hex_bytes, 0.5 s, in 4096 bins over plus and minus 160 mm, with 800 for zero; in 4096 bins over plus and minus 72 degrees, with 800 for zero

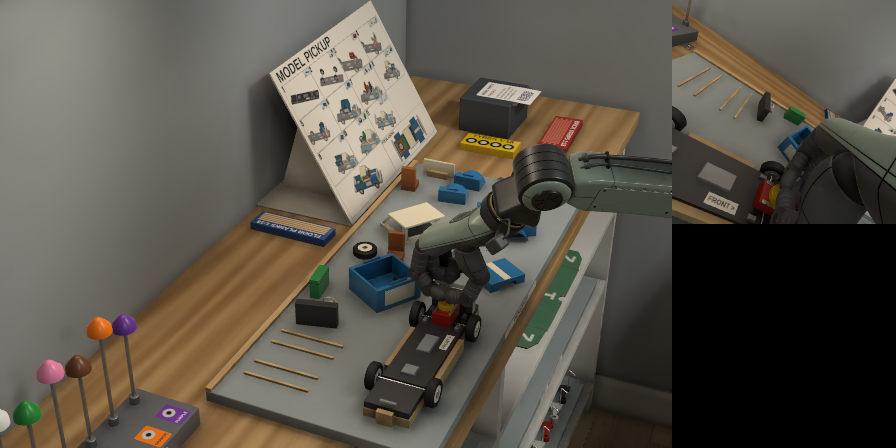R 146 869 1282, 0 100 0, -81 0 58, 0, tips 22 46 127, 25 64 129, 8 52 83, -13 48 75. Camera 937, -1 50 87, 100 2 0

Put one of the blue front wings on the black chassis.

7FA7F9774800800800F997F77F380280381B8018007FB82E8017F880F
